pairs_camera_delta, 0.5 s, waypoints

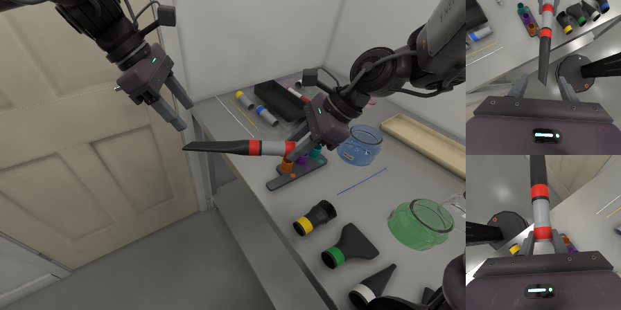R 133 -14 485, -50 57 65, 6 -73 68, 34. L -99 -84 430, 49 61 62, -6 73 -68, 62. Base. Camera 1365, 0 -68 -73

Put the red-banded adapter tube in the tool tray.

R: position x=+1 y=-1 z=+2 rotation rx=+0.0 ry=-0.2 rz=+0.2 grip=-34 | L: position x=+0 y=-1 z=+2 rotation rx=+0.0 ry=-0.1 rz=+0.1 | base forward=-1 left=+0 turn_left=-0.1
